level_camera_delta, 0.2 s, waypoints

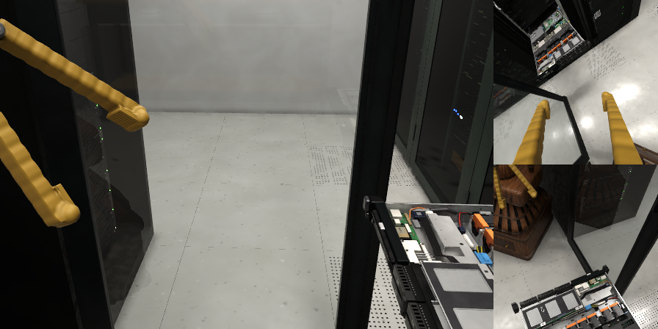R -174 231 494, 59 80 11, -33 36 -87, 140. Camera 1190, 0 43 90, 100 1 0

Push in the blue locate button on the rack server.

R500500500500500500460
